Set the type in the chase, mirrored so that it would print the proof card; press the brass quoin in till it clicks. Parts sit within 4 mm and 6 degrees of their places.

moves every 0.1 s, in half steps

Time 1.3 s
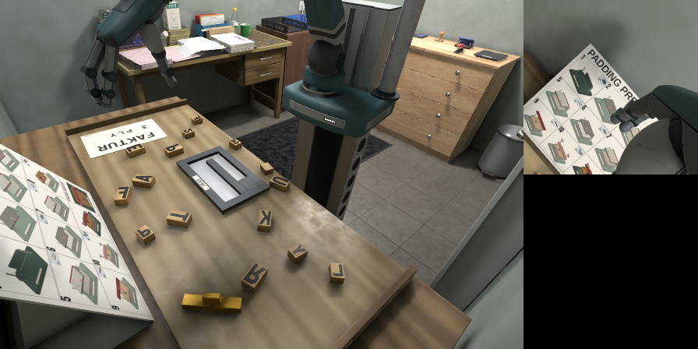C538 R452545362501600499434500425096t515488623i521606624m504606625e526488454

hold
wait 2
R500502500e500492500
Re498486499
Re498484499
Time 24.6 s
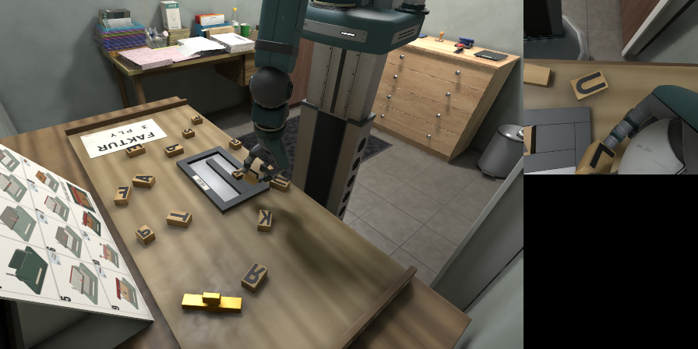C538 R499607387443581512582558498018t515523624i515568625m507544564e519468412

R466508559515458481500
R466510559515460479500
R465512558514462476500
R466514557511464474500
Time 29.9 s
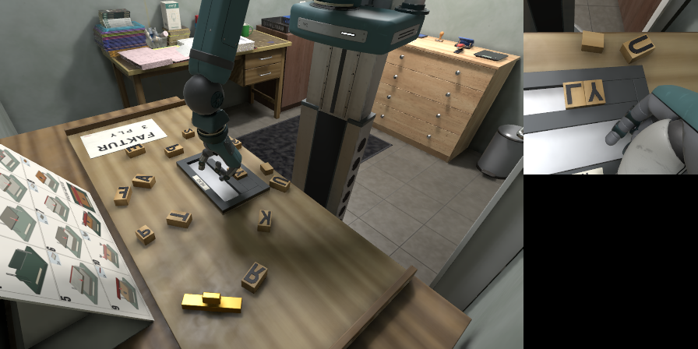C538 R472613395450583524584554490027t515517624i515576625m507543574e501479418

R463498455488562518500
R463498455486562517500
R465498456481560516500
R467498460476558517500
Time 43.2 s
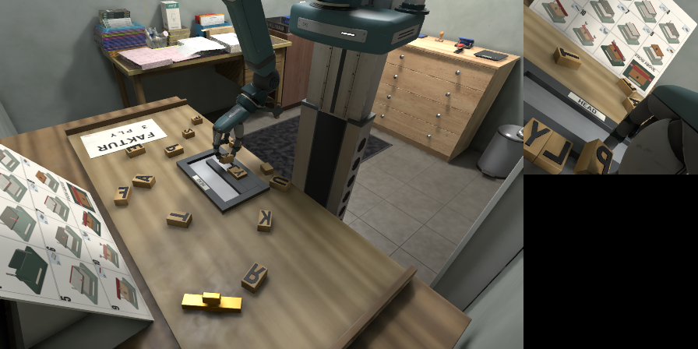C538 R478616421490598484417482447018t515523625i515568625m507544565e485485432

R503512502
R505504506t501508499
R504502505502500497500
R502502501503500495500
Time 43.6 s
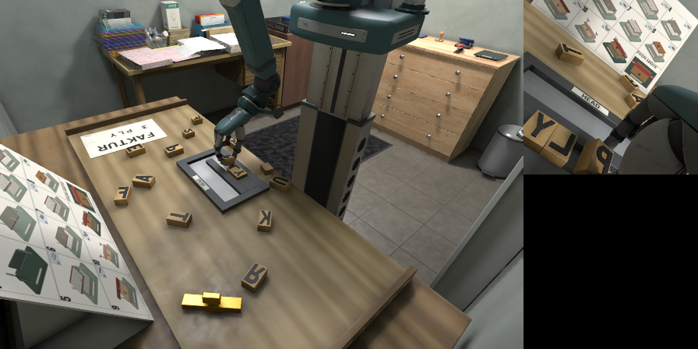C538 R479618422490598485417483447018t515523625i515568625m507544565e485487432

R497504498508500488500
R493506495514500483500
R492506494515500481500
R493506493511500484500
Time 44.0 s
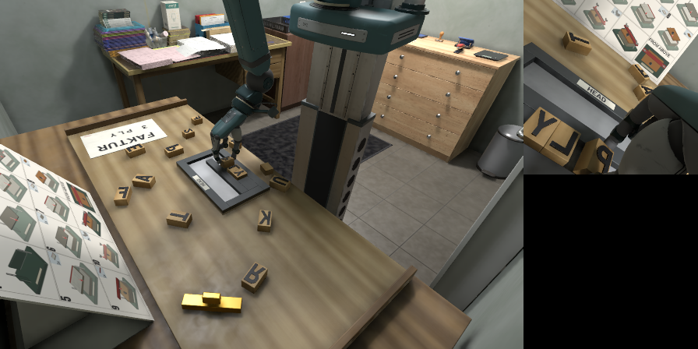C538 R478619421501600493416497446018t515523625i515568625m507544565e486481433

R502506487504500491500
R511504484499500494500
R511504484497500498500
R508502488
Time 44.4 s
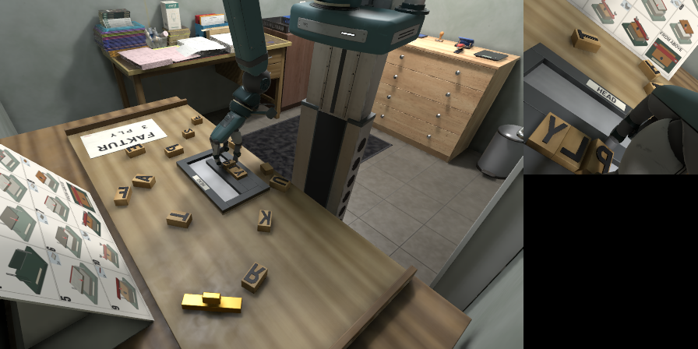C538 R480620418506600494416502446018t515523625i515568625m507544565e487481431

R503502495498500499500
R500504500
R500504500
hold
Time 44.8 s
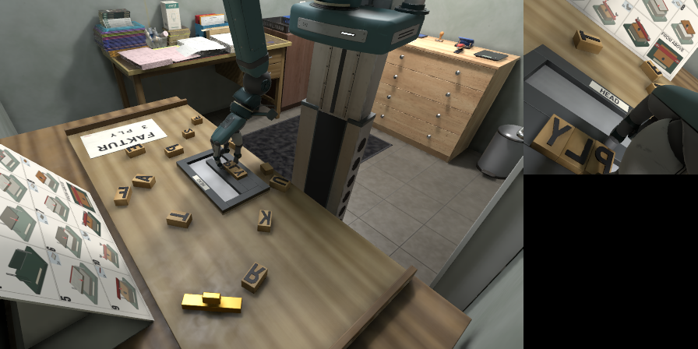C538 R480621418506600493416502446018t514523625i515568625m507544565e487481430

hold
R500500500t502506499i501494499
Rt500502500i500498500
R500498500t500499500i500501500
R500496500t500497500i500503500
R500494500t500495500i500505500
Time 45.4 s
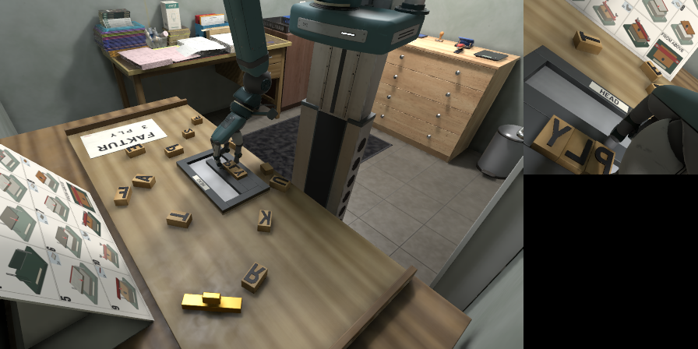C538 R480621418506600493416502446021t514521625i514569626m507544565e488481430

R502490501t501494500i500507500m500499504
R508478503497502501500t501497500m500500506
R518470505492504502500m499500506
R549476514484508501500i501500500m499500506
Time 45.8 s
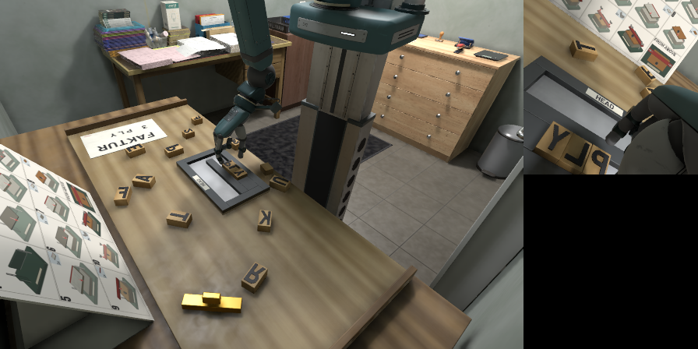C538 R483615418505599489415499448028t515517625i514576626m506544570e489478431

R576488520477512499500
R588498524478514493500t501501500m500500503
R583504523482514488500
R565506518487510487500
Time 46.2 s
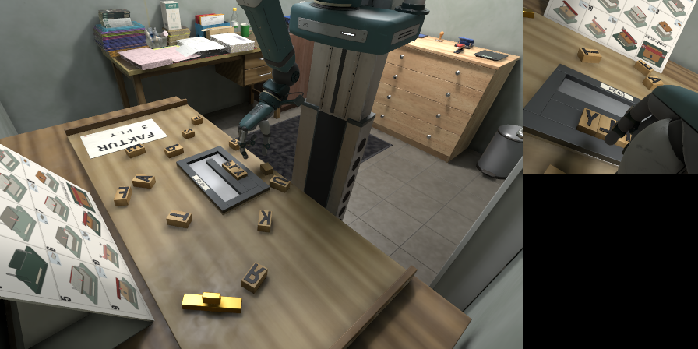C538 R501615423509596474410497457027t515518625i515576626m506543574e491486425

R544506513493506488500
R522504507
R508502503
hold
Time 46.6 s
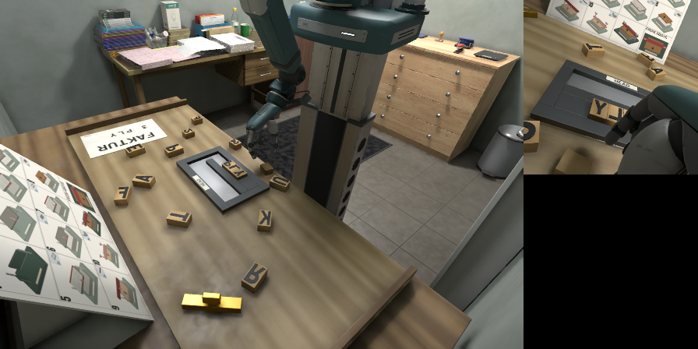C538 R505615424512595472409500459027t515518625i515576626m506543574e493490422

hold
R507518486501496498500t500506500i500495500
R513534475499492497500
R511542476500492500500t500506500i500494500
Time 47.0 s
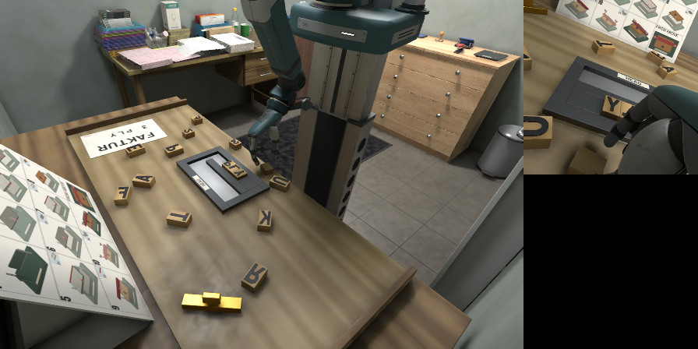C538 R506619422514595473410501456022t515521625i515572626m506543574e495493420

R509538484500494500500t500506500i500494500
R503524492t500506500i500494500
Rt500506500i500494500
Rt500506500i500494500
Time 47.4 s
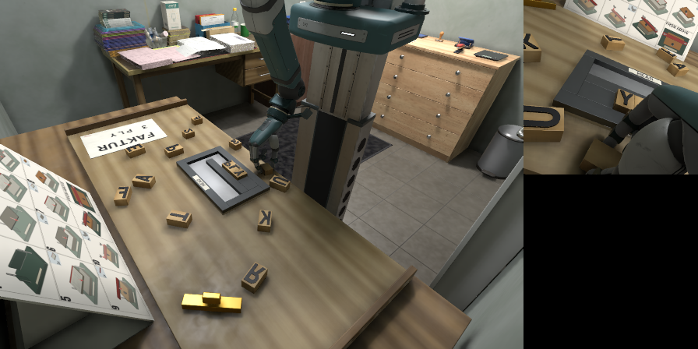C538 R507625419515595473411501454013t516527625i516566626m506543574e496498418

Rt500503499i500497499
Rt500506498i500494498m500500498
Rt500507497i501493497m500500497
Rt500509498i501492498
Rm500500497
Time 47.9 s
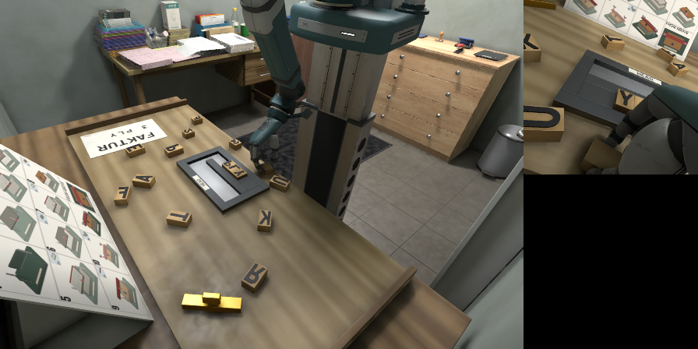C538 R507625419515595473411501454011t515528624i515565625m506543571e496498418

Rm500500497
R502500501498502499500
R502500501491510496500t501508498m500500497
R501502503481522492500
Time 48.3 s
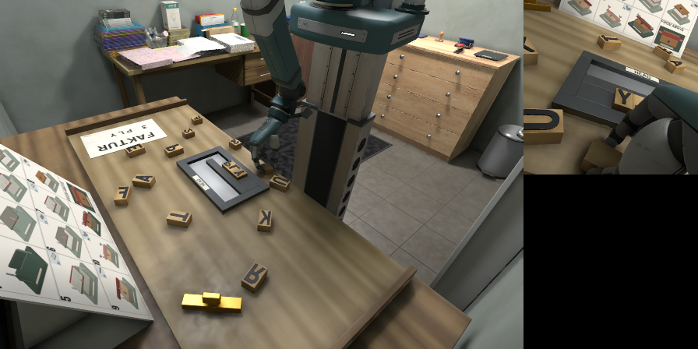C538 R508625419515593468409500459011t515529625i515565625m506544568e496499418

R498502506472530491500m500500497
R500504507468532490500
R502504508467528492500
R501504506473524494500m500501498
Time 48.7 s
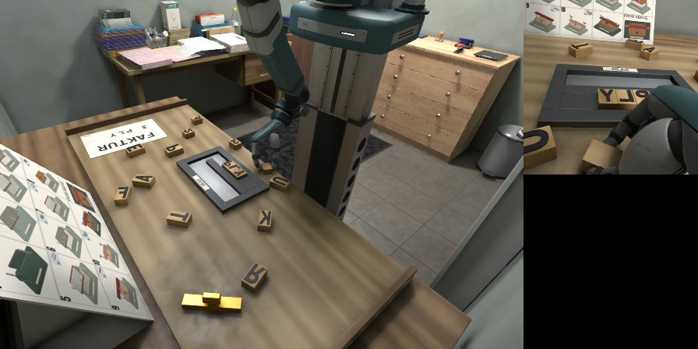C538 R508625420512584447403500477011t515529625i515565626m506544566e495510419

R501502503483514496500
hold
hold
hold
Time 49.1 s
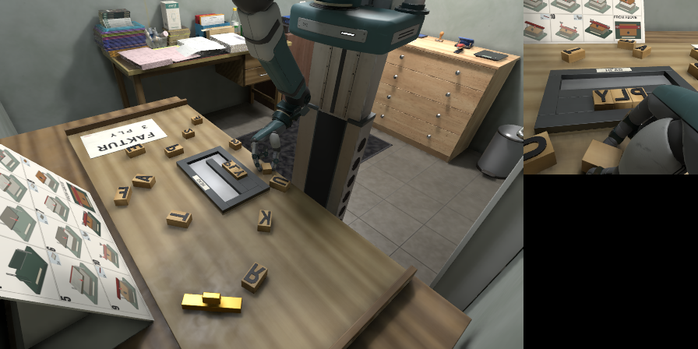C538 R507625420511579440401500483011t515529625i515565625m506545564e495514419

hold
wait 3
Rt500504499i500496499
R500498500500500500500t500499500i500499500
Rt500498500i500502500
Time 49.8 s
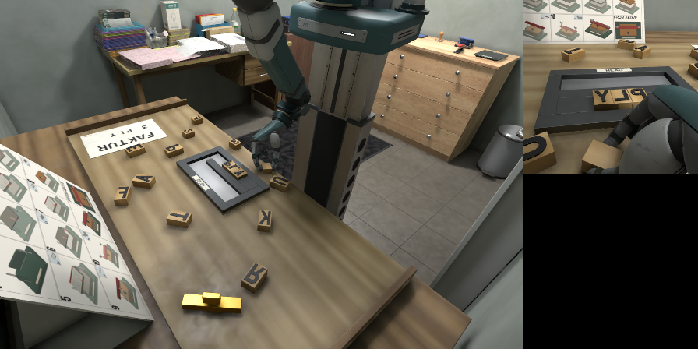C538 R507625420511580440401500483012t515528625i515566626m506545564e495513419

R500496500t500496500i500504500
R500494500t500490500i500511500m500500502
R500488500t500486500i500513500m500499505
R500470500503496502500t500489500i500510500m500499507
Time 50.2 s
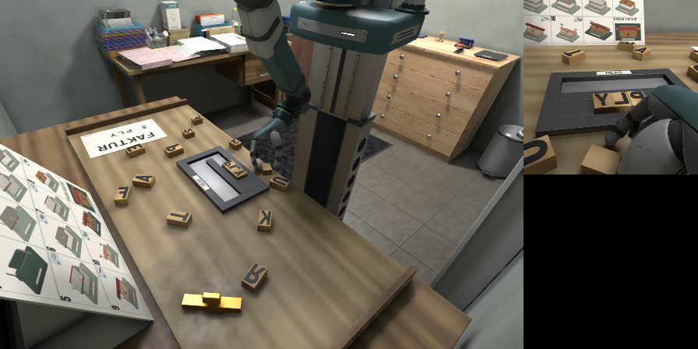C538 R508622420511580441401500483029t515517625i515577626m506544567e495512419

R501452498507492507500t500495500i500504500m500499507
R501452496516478519500m500500505
R502460494527464528500
R503472492532454534500
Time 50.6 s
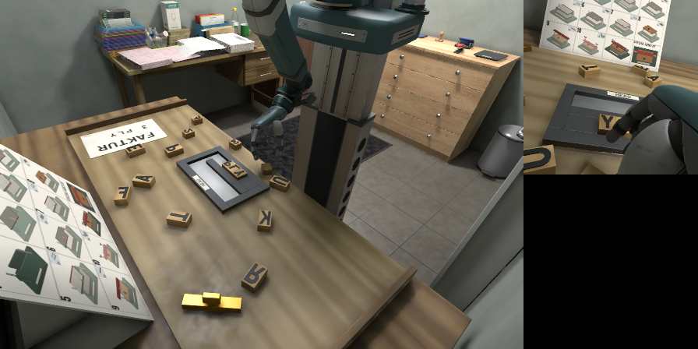C538 R507614420508587452406491467032t515514625i515579626m506543573e495500418

R505484493536452537500m500500501
R505492493536450537500
R506494492533448537500
R506496492533448537500
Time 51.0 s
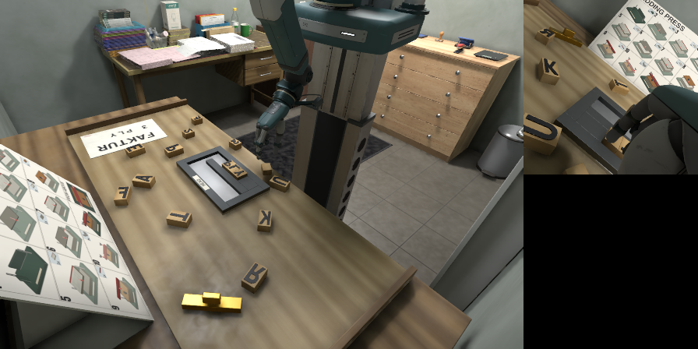C538 R508612419493598480434481428032t515514625i515579626m506543574e499491416

R506500495533446537500
R508506496532446539500
R508508496532446539500
R507510497530446538500
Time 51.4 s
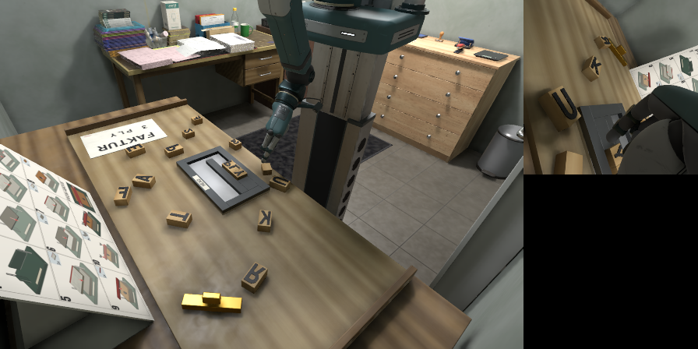C538 R508613419469595496473487405032t515514625i515579626m506543574e503489414

R507512497528448536500
R506512499523458530500
R504510501517470521500
R503506499509484511500
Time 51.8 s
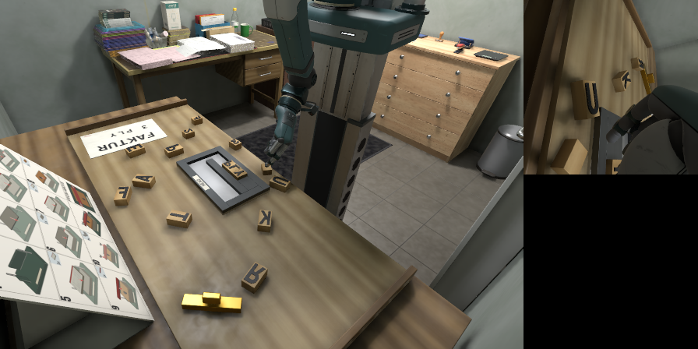C538 R508615419451587499502500400032t515514625i515579626m506543574e507490411

hold
hold
hold
R497518501498500503500t500505500i500495500
R496534499497498505500
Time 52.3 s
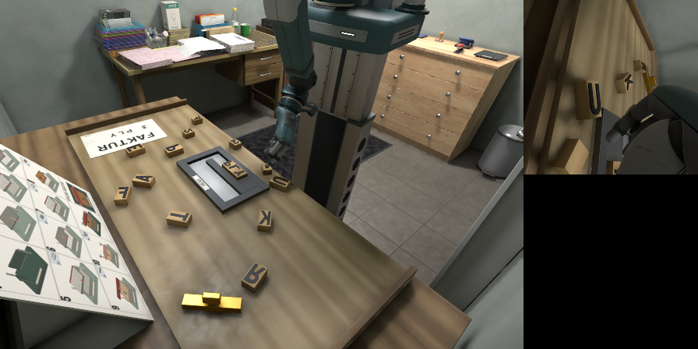C538 R508617419450587498503500400031t515515625i515579626m506543574e507492411

R497540501t500505500i500494500
R498536499t500505500i500494500
R500522500t500505500i500494500
Rt500505500i500493500
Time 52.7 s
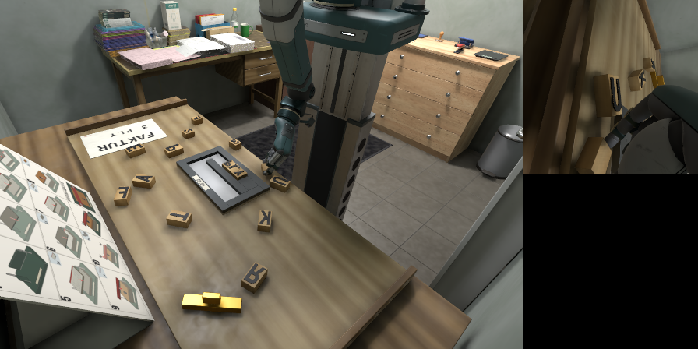C538 R508623419449586497504499400022t515520625i515572626m506543574e506500410

Rt500506500i500493500
Rt500502499i500497499
Rt501506498i501494498m500500499
Rt500508498i501492498m500500497
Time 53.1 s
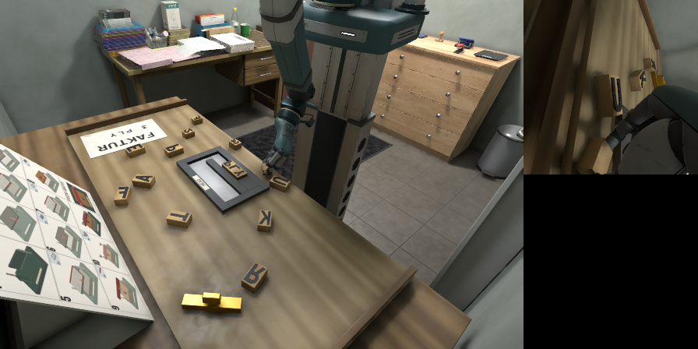C538 R508624419449586497504499400019t515522625i515569626m506543574e506500410

hold
Rm500500497
Rm500500497
R500500500501500498500m500500497
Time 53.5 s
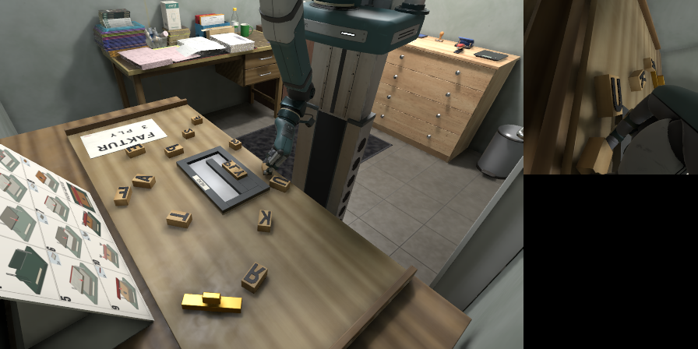C538 R508624419449586497504499400018t515523624i515568626m507544571e506500410

R498500499501508491500
R497498498499518480500t501507499m500500497
R494498498498528474500
R493498500497534469500
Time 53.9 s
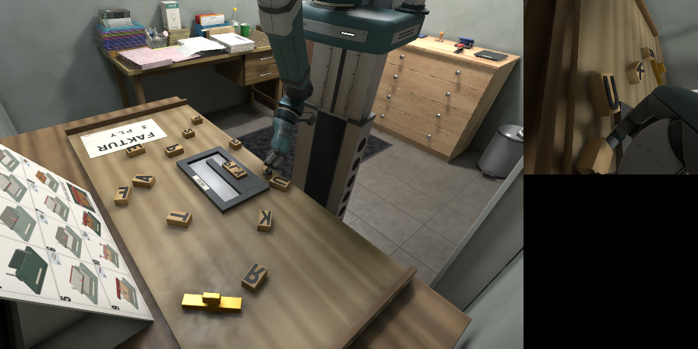C538 R508624419460592503492499400018t515523624i515568626m507544567e505496411

R494498498494538469500m500501498
R496500499493540471500
R494500501490540472500
R494500501489540473500
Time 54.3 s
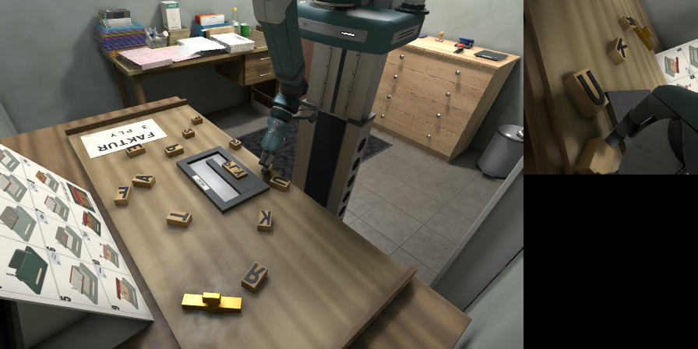C538 R508624419480598506467499406018t515523624i515568626m507545565e503491414

R494500501488540475500
R493500503487540477500
R495496504486538478500
R495488504485534483500
